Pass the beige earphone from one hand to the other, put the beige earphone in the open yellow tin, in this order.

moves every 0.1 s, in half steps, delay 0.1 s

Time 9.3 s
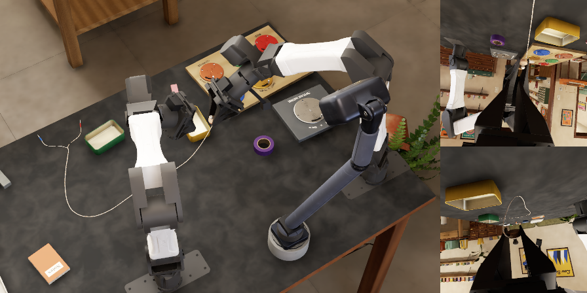C554 R497870543427559465543499410021 L486856527568556548443499582015

R459520546509532476500 L490492491
R459528546508528473500
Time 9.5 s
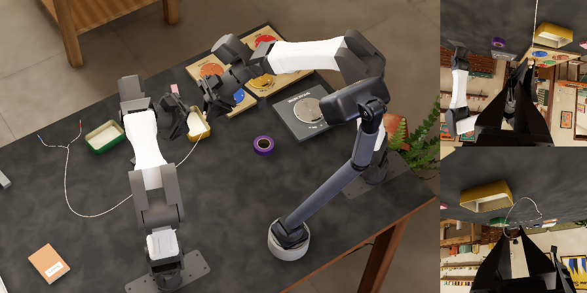C554 R493871548429565474533499406021 L483855525567557547443500582015

R459534544506526473500
R466532536505520476500 L502498499500502500500
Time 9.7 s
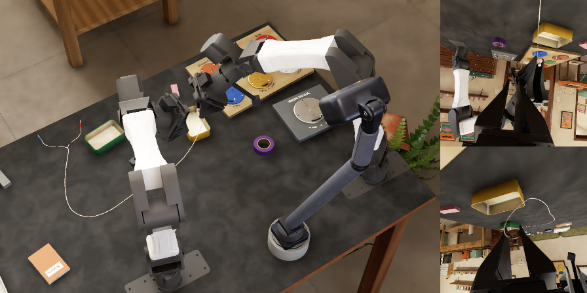C554 R488874553433573485522500403021 L483855525567557547443500582015

R477526527503512482500
R489516515501506490500
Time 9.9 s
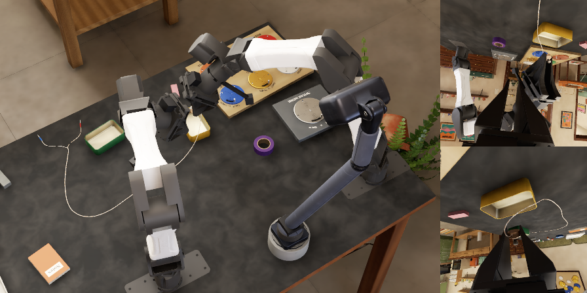C554 R486876556437577489517500402021 L483855525567557547443500582015

R496510505
hold
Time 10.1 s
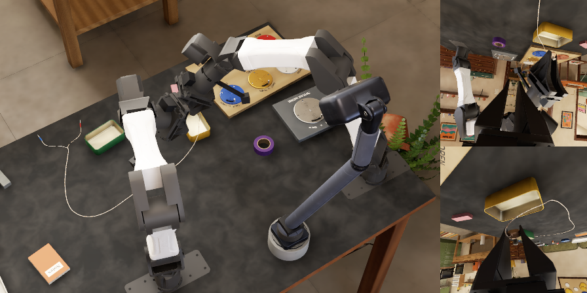C554 R484878558440579491516500401021 L483854525567557547443500582015

R500502500501502498500
hold
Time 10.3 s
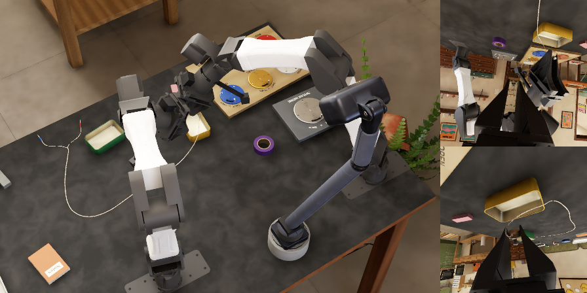C554 R484878558440579491515500401021 L483854525567557547443500582015

hold
R502520501499502496500
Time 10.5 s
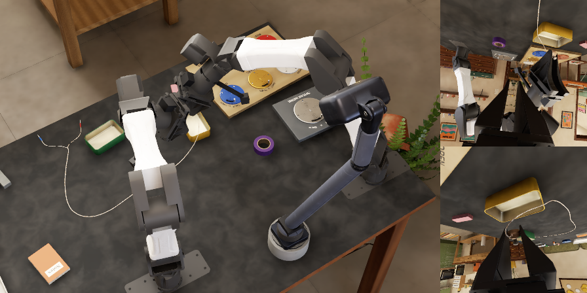C554 R484878558440579491515500401021 L483854525567557547443500582015

R501538498500502492500
R499558498501500490500
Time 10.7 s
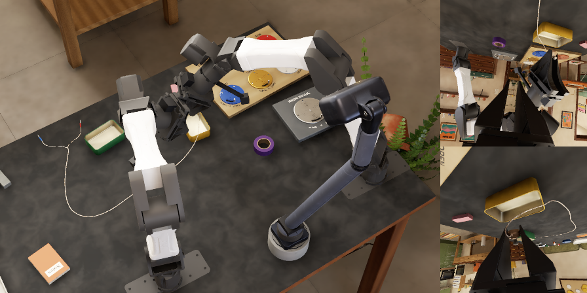C554 R484879558440580491515500401021 L483854525567557547443500582015

R497566495502500488500
R497558497501500490500
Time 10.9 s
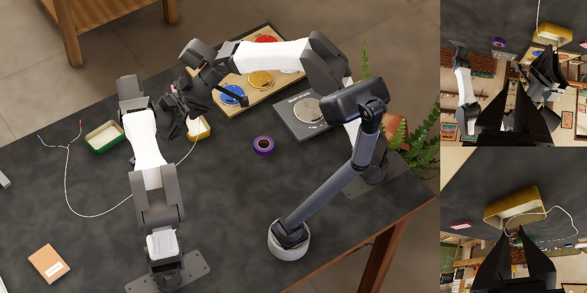C554 R484884557443582491515500401021 L483854525567557547443500582015

R499542498502500492500
R498522499
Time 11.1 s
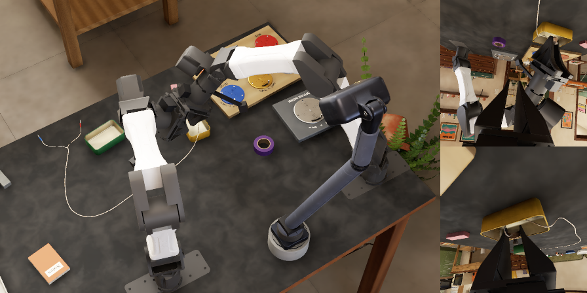C554 R484890557446584491515499401021 L483854525567557547443500582015

hold
R498504501
